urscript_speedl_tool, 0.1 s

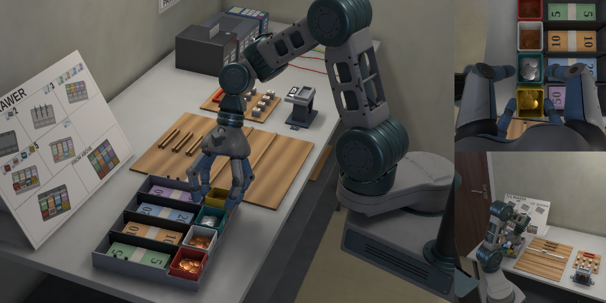R 16 841 1157, -13 90 -42, -50 31 81, 84, tips 0 -51 158, 51 0 158, 0 51 157, -52 0 157. Camera 909, 2 53 85, 100 -4 0

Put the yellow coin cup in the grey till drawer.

speedl(in_tool([0.000, 0.000, 0.000, 0.00, 0.00, 0.00]), a=5)
rq_move(93)
set_thumb([0.000, 0.000, 0.000])
set_index([0.000, 0.000, 0.000])
set_middle([0.000, 0.016, -0.001])
set_ring([-0.020, 0.000, 0.005])
